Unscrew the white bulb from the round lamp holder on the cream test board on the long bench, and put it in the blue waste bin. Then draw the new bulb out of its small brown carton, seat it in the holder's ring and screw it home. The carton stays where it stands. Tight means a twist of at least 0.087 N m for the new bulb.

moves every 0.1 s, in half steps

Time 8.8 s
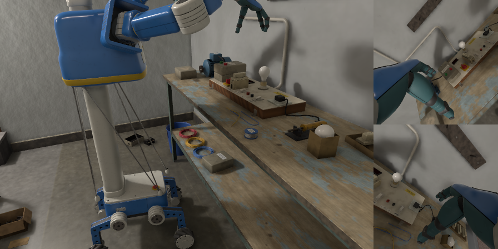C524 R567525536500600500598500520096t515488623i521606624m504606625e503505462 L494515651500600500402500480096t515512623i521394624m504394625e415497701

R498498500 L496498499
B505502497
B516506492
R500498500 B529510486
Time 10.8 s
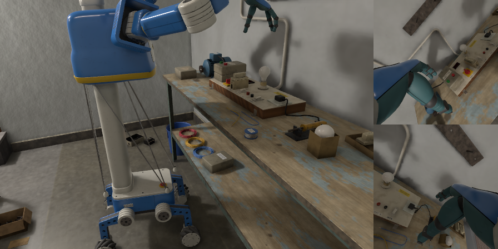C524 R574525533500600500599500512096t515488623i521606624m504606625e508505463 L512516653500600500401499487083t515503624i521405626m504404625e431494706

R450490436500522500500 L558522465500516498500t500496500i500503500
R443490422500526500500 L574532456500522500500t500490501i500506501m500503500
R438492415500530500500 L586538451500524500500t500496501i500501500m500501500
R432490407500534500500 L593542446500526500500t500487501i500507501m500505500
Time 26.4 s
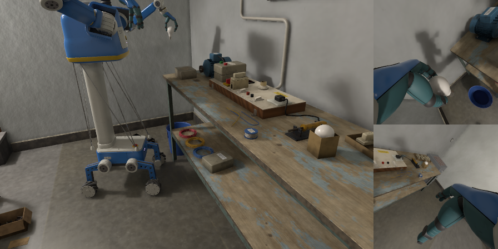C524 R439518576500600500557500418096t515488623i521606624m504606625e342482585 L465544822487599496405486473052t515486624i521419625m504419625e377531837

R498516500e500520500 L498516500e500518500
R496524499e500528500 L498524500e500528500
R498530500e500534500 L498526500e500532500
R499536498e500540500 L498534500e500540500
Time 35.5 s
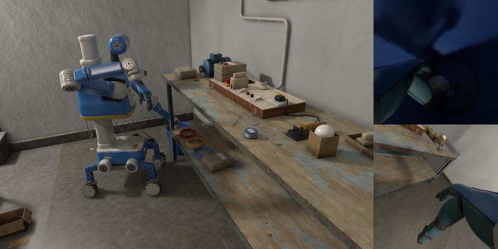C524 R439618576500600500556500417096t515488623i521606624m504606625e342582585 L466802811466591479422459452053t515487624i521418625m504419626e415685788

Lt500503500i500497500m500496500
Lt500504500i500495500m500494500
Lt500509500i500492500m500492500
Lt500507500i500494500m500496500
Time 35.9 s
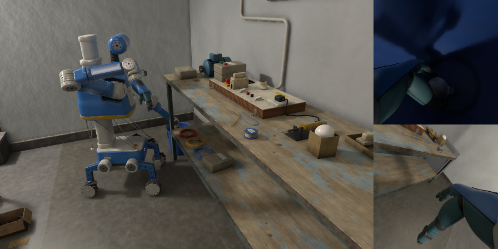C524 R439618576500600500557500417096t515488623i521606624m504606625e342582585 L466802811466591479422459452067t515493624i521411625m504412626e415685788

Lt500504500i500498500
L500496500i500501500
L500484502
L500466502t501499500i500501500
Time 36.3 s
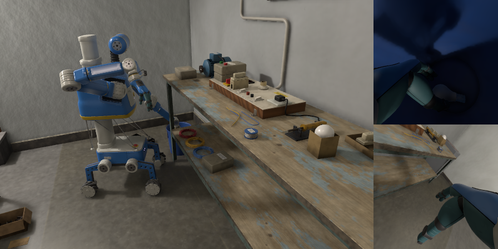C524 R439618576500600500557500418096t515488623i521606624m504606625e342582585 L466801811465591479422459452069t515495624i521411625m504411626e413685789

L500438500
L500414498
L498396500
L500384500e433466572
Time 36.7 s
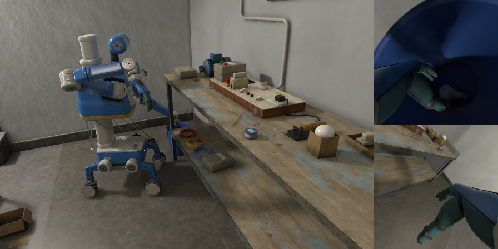C524 R439618576500600500556500417096t515488623i521606624m504606625e342582585 L465785812466592479423460451069t515495624i521411625m504411626e396684802

L500378498
L500376498
L500376498
L500374500
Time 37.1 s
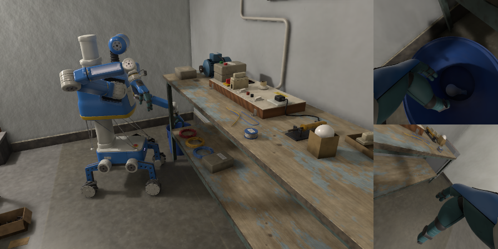C524 R439618576500600500556500417096t515488623i521606624m504606625e342582585 L465762812466592479422460451069t515495624i521411625m504411626e387676814

L500374498
L500374500
L500374500498502500500
L498378501500506498500
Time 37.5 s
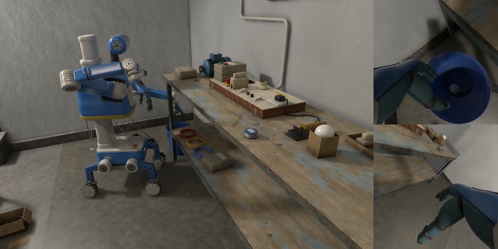C524 R439618576500600500557500417096t515488623i521606624m504606625e342582585 L465738812466592479422460452069t515495624i521411625m504411626e382667822

L500374502501510494500
L498376501502512492500e482436539
L497376503502514490500
L495376505502514490500
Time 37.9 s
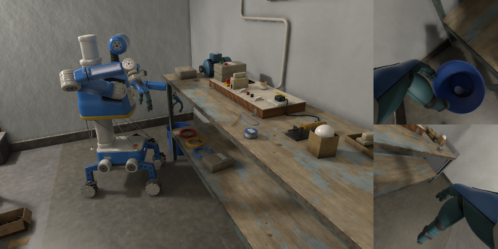C524 R439618576500600500556500417096t515488623i521606624m504606625e342582585 L465715812470594483416466458069t515495624i521411625m504411626e378655829

L497374505502514490500
L497376505502514490500
L496376507502516490500
L494376507502516490500
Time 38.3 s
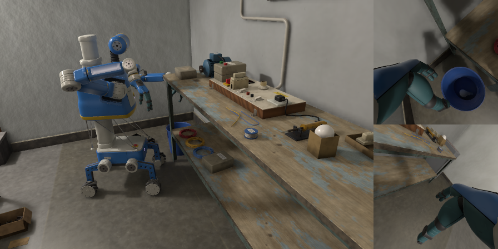C524 R439618576500600500556500417096t515488623i521606624m504606625e342582585 L465692814475596488410473466069t515495624i521411625m504411626e375644834

L494376507502514490500
L494376507502514490500
L496376507502514490500
L496376507502514490500
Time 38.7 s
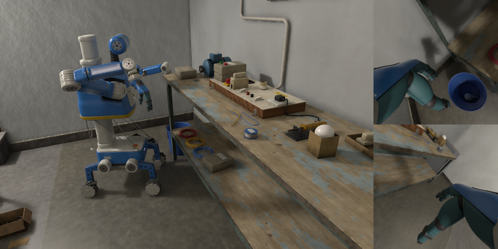C524 R439618576500600500556500417096t515488623i521606624m504606625e342582585 L464669815481598492406479474069t515495624i521411625m504411626e372636836

L496374507502514490500
L494376507502514490500
L494376507502516490500
L494376507502516490500
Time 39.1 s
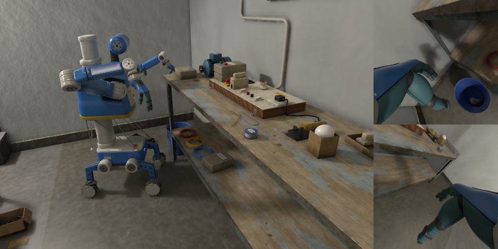C524 R439618576500600500557500417096t515488623i521606624m504606625e342582585 L464645817487599495402486484069t515495624i521411625m504411626e374631837

L494376507504514491500
L494378507504514491500
L494376507502514490500
L496376507503514488500
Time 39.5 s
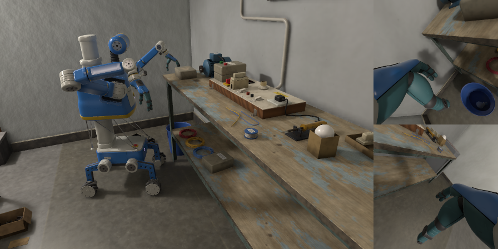C524 R439618576500600500557500417096t515488623i521606624m504606625e342582585 L463625818492600497401492491069t515495624i521411625m504411626e379623838

L496380507502514490500
L495392505502512490500
L495414505502510492500
L497440503501506494500
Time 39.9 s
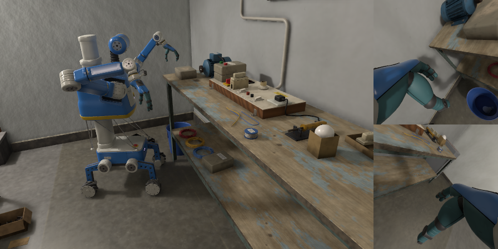C524 R439618576500600500557500417096t515488623i521606624m504606625e342582585 L463603819499600499400499500069t515495624i521411625m504411626e383613837

L498466501
hold
hold
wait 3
L498498501
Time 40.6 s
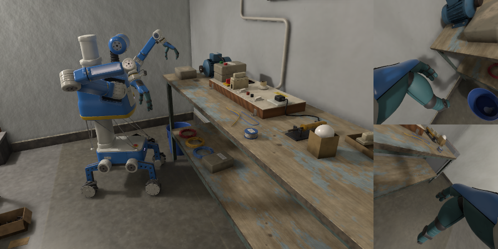C524 R439618576500600500556500417096t515488623i521606624m504606625e342582585 L463601819500600499400500501069t515495624i521411625m504411626e383610837

hold
hold
L500498500
hold
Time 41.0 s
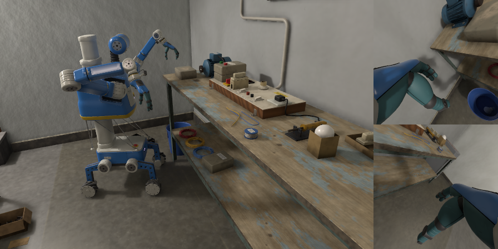C524 R439618576500600500557500417096t515488623i521606624m504606625e342582585 L463601820500600499400500501069t515495624i521411625m504411626e383610837

hold
Le492496500
R498492500 L498492500
R498482500e500482502 L498482500e496482499
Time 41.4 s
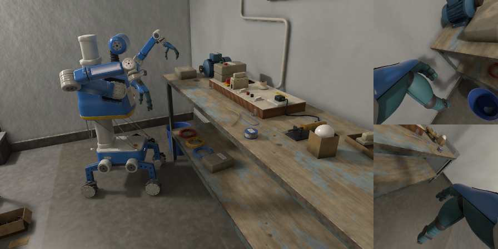C524 R439617576500600500556500417096t515488623i521606624m504606625e342582585 L463600820499600499400499501069t515495624i521411625m504411626e383609837

R498470500e500468502 L498470500e500474500
R498458500e500456502 L498458500e500462500
R498450500e500456500 L498450500e500454500
R498444500e502456499 L499442498e502446499
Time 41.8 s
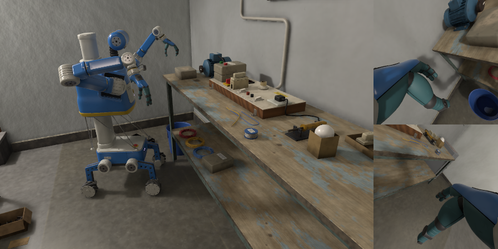C524 R439609576500600500556500417096t515488623i521606624m504606625e342575585 L463592820500600499400500501069t515495624i521411625m504411626e383603837

R500446500e502454499 L499444498e502448499
R498450500e500454498 L498448500e500454500
R499450498e500452500 L498450501e500454500
R498448500e500452500 L498448501e500452500
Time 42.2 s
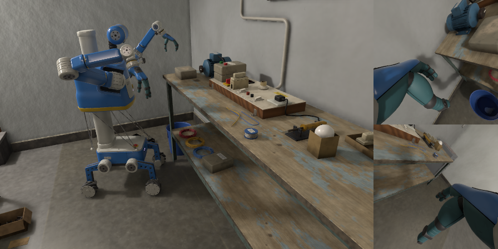C524 R439599576500600500557500418096t515488623i521606624m504606625e343566585 L463582820500600499400500501069t515495624i521411625m504411626e383593837

R498452500e500452500 L498452500e500454500
R498454500e500452500 L498452500e498454500
R498452500e500452500 L498452500e500452500
R498448500e500450500 L498448500e500450500
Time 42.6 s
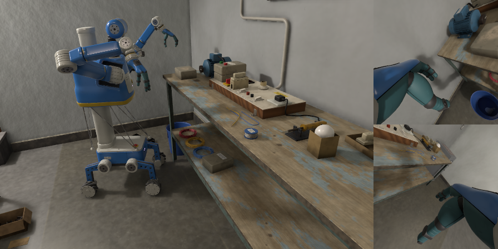C524 R439590576500600500556500417096t515488623i521606624m504606625e343557585 L463573820500600499400500501069t515495624i521411625m504411626e383584837

R498448500e500450500 L498448500e500450500
R498450500e500450500 L498448500e500450500
R498448500e500450500 L499446498e500450500
R498446500e500450500 L499446498e500450500
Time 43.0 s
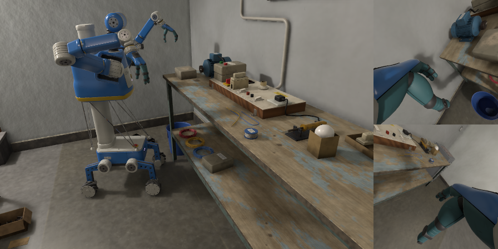C524 R439581576500600500557500417096t515488623i521606624m504606625e342548585 L463564820500600499400500501069t515495624i521411625m504411626e383574837

R499446498e500450500 L498446500e500450500
R499450498e500450500 L498450500e500452500
R498452500e500450500 L498450500e500452500
R498452500e500450500 L498450500e500454500
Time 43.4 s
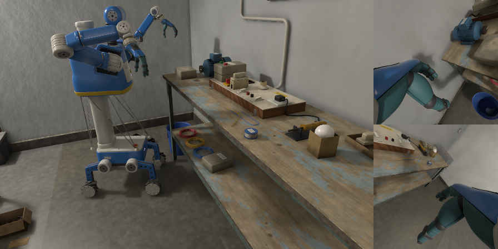C524 R439572576500600500557500417096t515488623i521606624m504606625e343538585 L463554820500600499400500501069t515495624i521411625m504411626e383565837

R498456500e500450502 L498454500e498456501
R498464500e498454501 L498464500e498466501
R498478500e500470502 L498478500e498478501
hold
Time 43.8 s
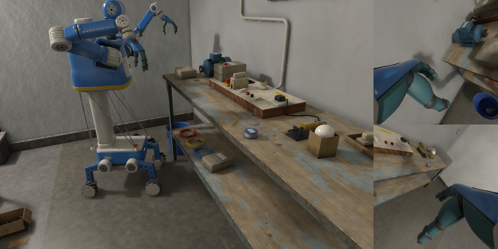C524 R439566576500600500557500418096t515488623i521606624m504606625e342530585 L463549820500600499400500501069t515495624i521411625m504411626e383558837

hold
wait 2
R498496500
hold
B501498501
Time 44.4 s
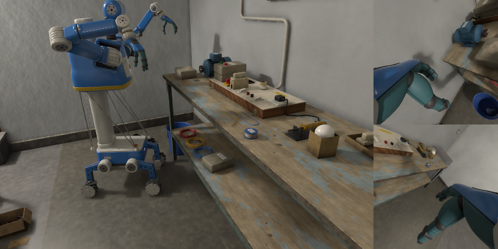C524 R439566576500600500556500417096t515488623i521606624m504606625e342530585 L463549820500600499400500501069t515495624i521411625m504411626e383558837

B503493503
B505485505
L500494492502502500500 B507477508
B510470510
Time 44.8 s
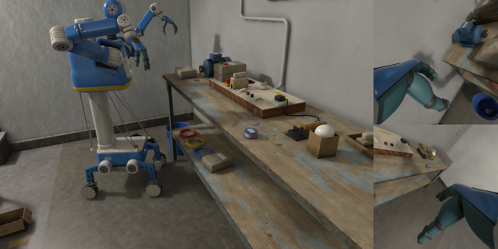C524 R442565574500600499557499418096t515488623i521606624m504606625e345530580 L463549818500600499400500500069t515495624i521411625m504411626e383558832

B513463512
B515457515
B517451518
B519447519
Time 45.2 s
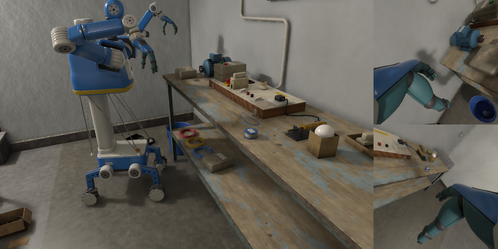C524 R454566558500600500561500421096t515488623i521606624m504606625e356530563 L464549803499600500400499496069t515495624i521411625m504411626e383557816

B521441520
B522438522
B523434524
B524431524
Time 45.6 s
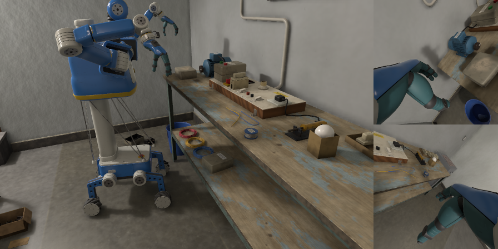C524 R471566539500600500566500425096t515488623i521606624m504606625e374530538 L466549784500600500401499490069t515495624i521411625m504411626e385557792

B525429525
B526428525
B527427526
B526428526
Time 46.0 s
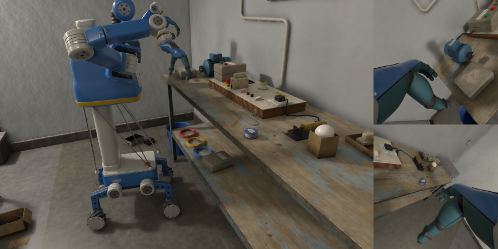C524 R490566521500600500570500429096t515488623i521606624m504606625e396530509 L470549765500600500401500484069t515495624i521411625m504411626e389558764

B525430525
B525431524
B524433523
B522437522
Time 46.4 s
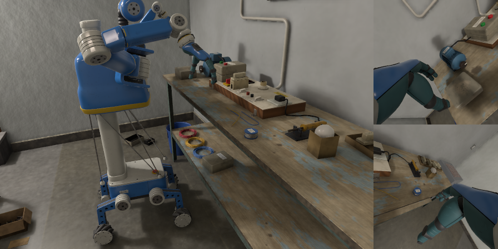C524 R516566499500600500576500435096t515488623i521606624m504606625e420530484 L476549741500600500403500476069t515495624i521411625m504411626e395558738

B520441521
B519445520
B518451517
B516457515
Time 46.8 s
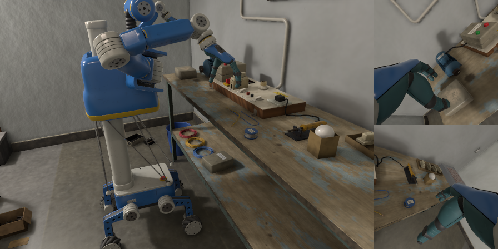C524 R535566485500600500579500439096t515488623i521606624m504606625e440530465 L482548724499600500404499471069t515495624i521411625m504411626e400558717

B513462513
B510469511
B508476508
B506484506
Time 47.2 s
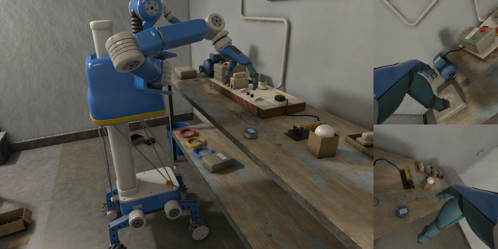C524 R546566477500600500581500442096t515488623i521606624m504606625e452530454 L486548715499600500405499468069t515495624i521411625m504411626e404558705

B503491504
hold
hold
hold
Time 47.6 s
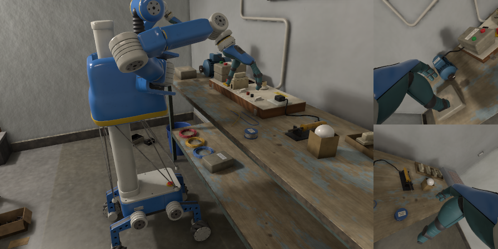C524 R548566477500600500582500442096t515488623i521606624m504606625e454530453 L486549714499600500406499467069t515495624i521411625m504411626e405558703

hold
hold
hold
Ri499500500m500493500
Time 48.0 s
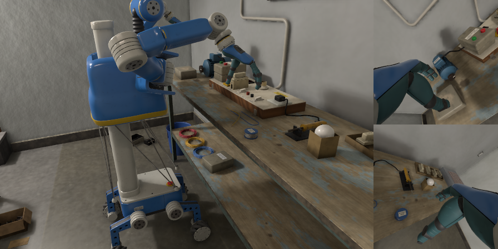C524 R548566477500600500582500442096t515488623i521606624m504606625e454530453 L486549714499600500406499467069t515495624i521411625m504411626e405557703

Ri497500500m500467494
Ri495500500m501444473
Ri495500500m502448457 L498498500
R498498500m502471460 L498498500
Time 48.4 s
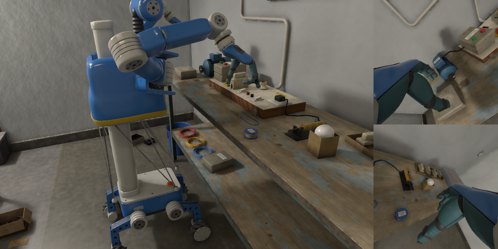C524 R548566477500600500582500442076t515488623i517605624m505552601e454530453 L486549714499600500406499467069t515495624i521411625m504411626e405557703

hold
Rm500498491
Rm500499494
Rm500500496
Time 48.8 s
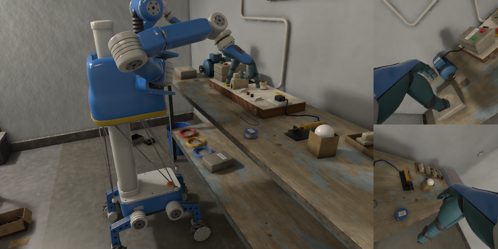C524 R548566477500600500582500442072t515488623i515605624m506543578e454530453 L486549714499600500406499467069t515495624i521411625m504411626e405558703

hold
hold
R512500493t500505502i500490502e514510491
R528504484t500512502e532516485
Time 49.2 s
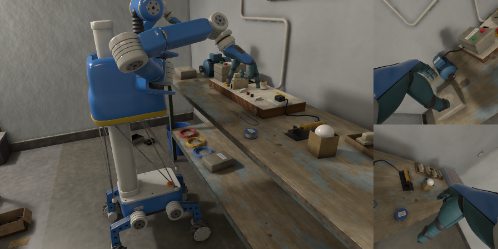C524 R549566477500600500582500442067t515490624i515600625m506544575e454530452 L486549714499600500406499467069t515495624i521411625m504411626e405558703

R559510469t500511501i500491501e553512484
R585516457t500511500i500495500e568502490
R600520450t500502500i500496500e578500492
R603520449t500501500i500499500e581500497
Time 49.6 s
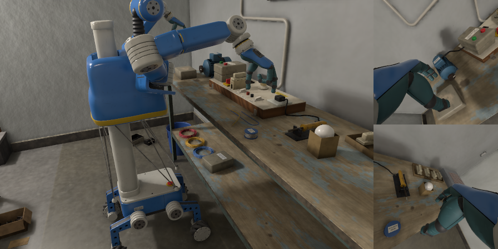C524 R563569470500600500581500442052t515502625i515593625m506544575e466532450 L486549714499600500406499467069t515495624i521411625m504411626e405558703

R603518449t500507501i500491501m500500499e581504499
R601518448t500503500i500498500m501500500e582510501
R603518449t500509500i500490500m500500499
R603520449t500498499i500503499m500500501
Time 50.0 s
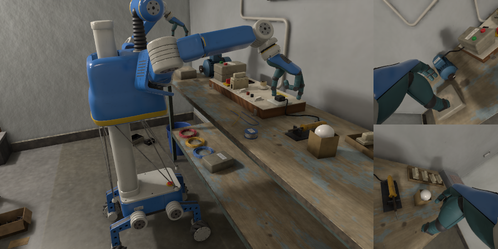C524 R585573459499600500582501442043t515507625i515585626m506544574e483533450 L486549714499600500406499467069t515495624i521411625m504411626e405558703

R603520449t500508500i500492500m500500499
R601520448t500496500i500505500m500500501
R599528450
R591538454
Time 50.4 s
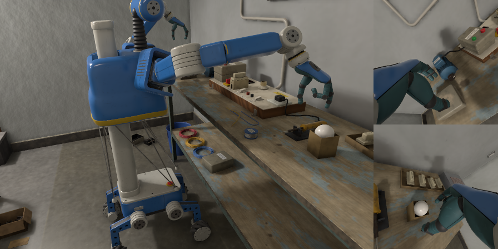C524 R604579450499600501582501442046t515505625i515589626m506544575e500539453 L486549714499600500406499467069t515495624i521411625m504411626e405558703

R572552464
R552560473
R524554485m500500499
R508536494
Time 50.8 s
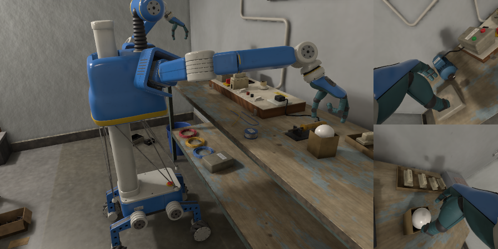C524 R614590445500600500582500442048t515504625i515590626m506544574e510544456 L486549714499600500406499467069t515495624i521411625m504411626e405558703

R500516500
hold
hold
hold
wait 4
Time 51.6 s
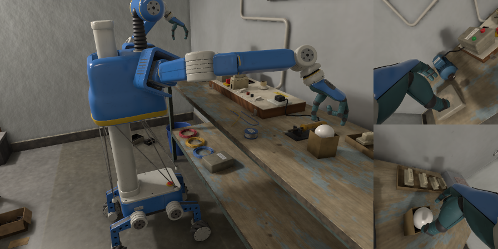C524 R614591446500600500582500442048t515504625i515590626m506544574e510544456 L486549714499600500406499467069t515495624i521411625m504411626e405558703

hold
R496502501t500502500i500497500
R494508501
R492516500500498500500t500503500i500497500
R494522501500496500500i500497500
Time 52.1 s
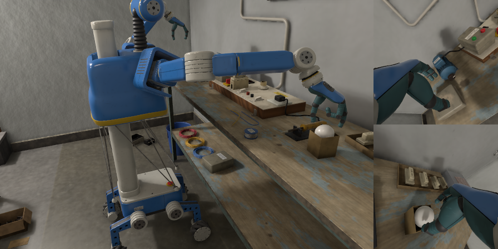C524 R613593446500600500582500443045t515506625i515587626m506544574e509544455 L486549714499600500406499467069t515495624i521411625m504411626e405558703

R496526501t500502500
R498526501500496500500t500502500
R498522500t500501500i500499500
R498516501t500505500i500494500m500500498
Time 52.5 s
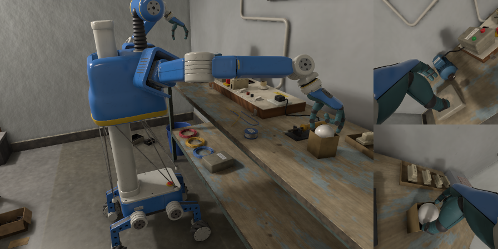C524 R613599446500600500583500444042t515507625i515585626m506544574e508545455 L486549714499600500406499467069t515495624i521411625m504411626e405558703

R498510501t500499500i500499500m500500501
R498506500t500506500i500494500m500500499
Rt500499500i500503500m500500501
hold
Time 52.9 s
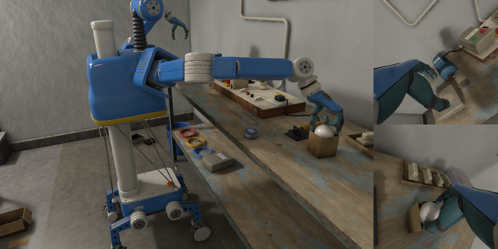C524 R613600446500600500583500444038t515510625i515582626m506544574e508545455 L486549714499600500406499467069t515495624i521411625m504411626e405558703

hold
Rt500510500i500489500
Rt500510500i500489500
Rt500510499i500489499
